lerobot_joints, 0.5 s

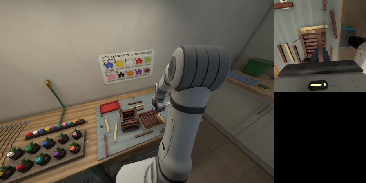R joints 18 11 127 0 42 64, 433 -123 165, 0 0 -100, -99 -13 0, 15. Torso joints 502. Camera 8 131 726, 77 -17 -62, -22 -98 0
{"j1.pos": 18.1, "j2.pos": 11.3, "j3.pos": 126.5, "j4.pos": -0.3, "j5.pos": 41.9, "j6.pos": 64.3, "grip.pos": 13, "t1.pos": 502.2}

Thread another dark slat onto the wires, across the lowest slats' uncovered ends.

{"j1.pos": 14.6, "j2.pos": 11.2, "j3.pos": 128.9, "j4.pos": 0.3, "j5.pos": 39.6, "j6.pos": 67.5, "grip.pos": 0, "t1.pos": 502.3}
